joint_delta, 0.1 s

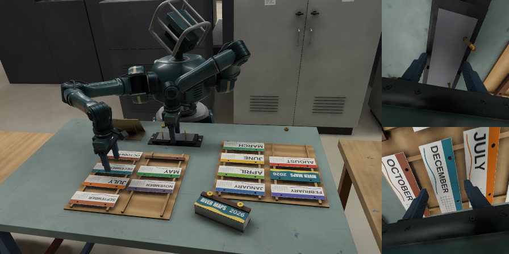R joints 113 55 -106 88 -77 93 -38, 497 -325 48, 1 0 -100, 94 -33 1, 70. L joints 127 -1 -111 100 -55 66 -23, 340 -73 27, 1 -1 -100, 94 -33 1, 68. Torso joints 247. Base. Camera 1411 -114 696, -86 9 -51, 14 99 -7

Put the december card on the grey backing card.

R485509496517490482507500 L500500500500500500500502 B500500500
